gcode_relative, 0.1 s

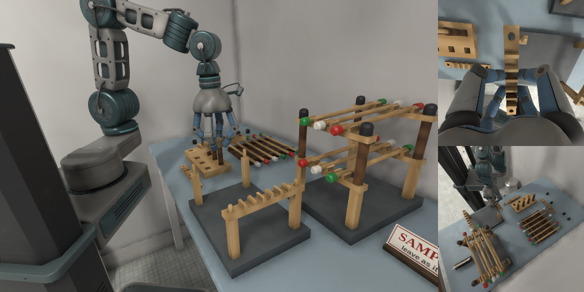R 195 -313 199, 0 0 -100, -100 10 0, 32, tips 0 -25 156, 27 0 157, 0 27 157, -25 0 156. Base. Camera -411 -436 431, 91 17 -37, 15 -98 -10

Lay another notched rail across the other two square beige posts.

G91 G1 X-6.4 Y-2.9 Z-3.4 A-0.1 B0.1 C-1.1 S17.6
